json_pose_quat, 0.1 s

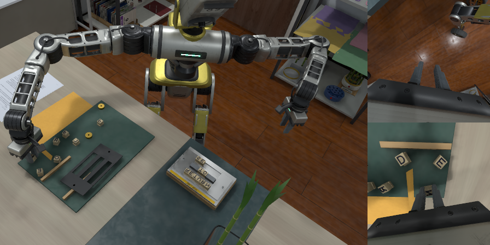R 418 -550 28, 0 0 -100, 92 -38 0, 17. L 280 399 120, 0 0 -100, -99 -14 0, 28. Base. Camera 1073 -147 1075, -63 11 -77, 2 99 13
{"right": {"position": [0.418, -0.550, 0.028], "rotation": [0.001, -0.832, -0.555, 0.000], "gripper": 0.017}, "left": {"position": [0.280, 0.399, 0.120], "rotation": [0.002, 0.756, -0.655, 0.000], "gripper": 0.028}, "base": [0.000, 0.000, 0.000]}

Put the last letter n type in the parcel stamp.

{"right": {"position": [0.418, -0.550, 0.043], "gripper": 0.013}}
